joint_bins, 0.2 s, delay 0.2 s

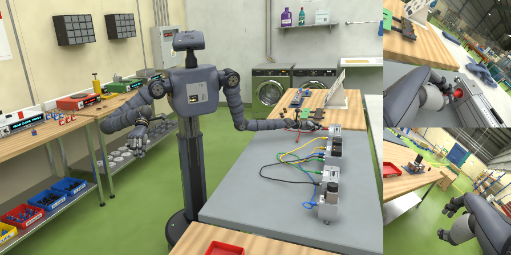R joints 4 61 -1 133 18 -84 62, 490 -405 244, 32 -14 -94, 81 -47 35, 33, tips 15 23 125, 24 71 126, 6 71 125, -10 41 66, -21 39 60. L joints -8 12 74 79 1 -13 89, 195 812 54, 75 59 -31, 62 -78 -1, 0, tips 15 -39 124, 24 -51 126, 6 -53 127, -10 -41 63, -21 -40 57. Torso joints 791. Base. Camera 1734 -533 778, -91 27 -33, 31 95 -8

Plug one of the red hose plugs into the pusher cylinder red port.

128 128 128 128 128 127 128 87 128 128 128 128 128 128 128 128 128 128 128 128 128 128 128 120 137 120 142 125 79 128 40 127 142 130 129 115 130 128 114 130 128 128 129 128 128 130 128 128 128 128
